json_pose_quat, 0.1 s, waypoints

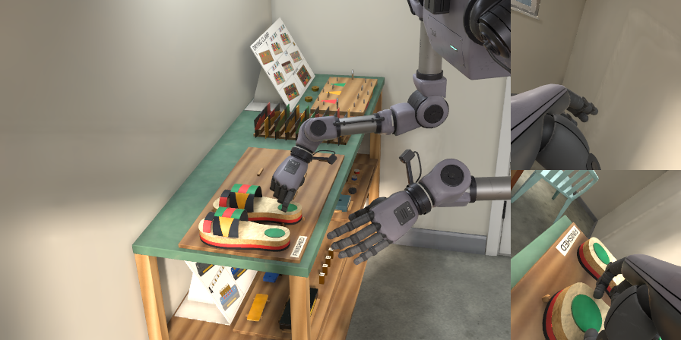R 434 -195 51, 29 -11 -95, 52 85 6, 24, tips 15 20 108, 23 72 110, 5 45 66, -12 42 59, -27 39 53. L 390 323 296, 76 -38 -53, -52 -84 -14, 96, tips 15 12 123, 26 -105 124, 5 -106 125, -16 -106 122, -40 -102 103. Base. Camera 658 1403 1010, -8 -88 -46, -99 12 -6
{"right": {"position": [0.434, -0.195, 0.051], "rotation": [0.155, 0.270, 0.950, -0.013], "gripper": 0.024, "thumb": [0.015, 0.020, 0.108], "index": [0.023, 0.072, 0.110], "middle": [0.005, 0.045, 0.066], "ring": [-0.012, 0.042, 0.059], "little": [-0.027, 0.039, 0.053]}, "left": {"position": [0.390, 0.323, 0.296], "rotation": [0.072, 0.831, -0.272, 0.480], "gripper": 0.096, "thumb": [0.015, 0.012, 0.123], "index": [0.026, -0.105, 0.124], "middle": [0.005, -0.106, 0.125], "ring": [-0.016, -0.106, 0.122], "little": [-0.040, -0.102, 0.103]}, "base": [0.000, 0.000, 0.000]}

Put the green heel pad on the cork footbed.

{"right": {"position": [0.432, -0.193, 0.091], "rotation": [0.150, 0.270, 0.951, -0.011], "gripper": 0.037, "thumb": [0.015, 0.009, 0.117], "index": [0.024, 0.083, 0.118], "middle": [0.005, 0.044, 0.072], "ring": [-0.012, 0.041, 0.064], "little": [-0.027, 0.038, 0.057]}, "left": {"position": [0.391, 0.323, 0.296]}}
